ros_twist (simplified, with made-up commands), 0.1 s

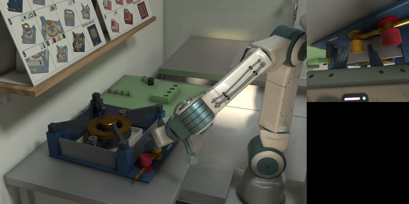R 362 216 57, 60 -39 -70, 55 84 0, 43. Base. Camera 57 1060 623, 31 -85 -43, -94 -34 -1

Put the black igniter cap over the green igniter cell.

twist: {linear: {x: 0.000, y: 0.001, z: 0.111}, angular: {x: 0.00, y: 0.00, z: 0.00}}
gripper: {position: 0.043}
cmd_vel: {linear: {x: 0.000, y: 0.000}, angular: {z: 0.00}}
